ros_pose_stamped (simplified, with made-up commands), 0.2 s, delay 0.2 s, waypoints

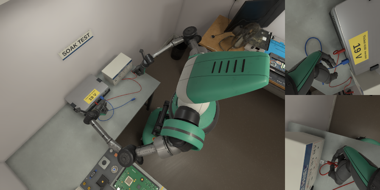R 491 -223 61, 63 62 -46, -16 -48 -86, 0, tips 17 35 106, 19 55 108, 7 45 62, -10 43 56, -22 42 51. L 572 119 86, 2 -97 -24, -4 -24 97, 20, tips 15 -30 124, 24 -66 125, 6 -64 126, -10 -40 66, -22 -39 59. Base. Camera 196 362 1059, 12 -39 -91, -92 -38 4
right_pose: {position: {x: 0.4908, y: -0.2225, z: 0.0611}, orientation: {x: -0.821, y: 0.236, z: -0.256, w: 0.453}}
right_gripper: {position: 0.0001}
right_thumb: {thumb_x: 0.0166, thumb_y: 0.0350, thumb_z: 0.1064}
right_index: {index_x: 0.0191, index_y: 0.0551, index_z: 0.1081}
right_middle: {middle_x: 0.0067, middle_y: 0.0450, middle_z: 0.0624}
right_ring: {ring_x: -0.0100, ring_y: 0.0429, ring_z: 0.0559}
right_little: {little_x: -0.0219, little_y: 0.0421, little_z: 0.0506}
left_pose: {position: {x: 0.5721, y: 0.1189, z: 0.0861}, orientation: {x: 0.787, y: -0.008, z: 0.018, w: 0.617}}
left_gripper: {position: 0.0199}
left_thumb: {thumb_x: 0.0151, thumb_y: -0.0298, thumb_z: 0.1244}
left_index: {index_x: 0.0237, index_y: -0.0657, index_z: 0.1254}
left_middle: {middle_x: 0.0062, middle_y: -0.0636, middle_z: 0.1256}
left_ring: {ring_x: -0.0097, ring_y: -0.0402, ring_z: 0.0657}
left_little: {little_x: -0.0217, little_y: -0.0392, little_z: 0.0592}
base: {forward: 0.0000, left: 0.0000, turn_left: 0.000}

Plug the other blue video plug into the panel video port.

right_pose: {position: {x: 0.4904, y: -0.2227, z: 0.0614}, orientation: {x: -0.822, y: 0.235, z: -0.252, w: 0.454}}
right_gripper: {position: 0.0003}
right_thumb: {thumb_x: 0.0178, thumb_y: 0.0412, thumb_z: 0.1033}
right_index: {index_x: 0.0200, index_y: 0.0498, index_z: 0.1050}
right_middle: {middle_x: 0.0067, middle_y: 0.0450, middle_z: 0.0623}
right_ring: {ring_x: -0.0102, ring_y: 0.0432, ring_z: 0.0558}
right_little: {little_x: -0.0210, little_y: 0.0407, little_z: 0.0521}
left_pose: {position: {x: 0.5065, y: 0.1037, z: 0.1128}, orientation: {x: 0.828, y: -0.229, z: -0.033, w: 0.511}}
left_gripper: {position: 0.0188}
left_thumb: {thumb_x: 0.0158, thumb_y: -0.0294, thumb_z: 0.1244}
left_index: {index_x: 0.0237, index_y: -0.0644, index_z: 0.1253}
left_middle: {middle_x: 0.0062, middle_y: -0.0635, middle_z: 0.1256}
left_ring: {ring_x: -0.0097, ring_y: -0.0405, ring_z: 0.0651}
left_little: {little_x: -0.0216, little_y: -0.0392, little_z: 0.0595}
base: {forward: 0.0005, left: -0.0001, turn_left: -0.001}
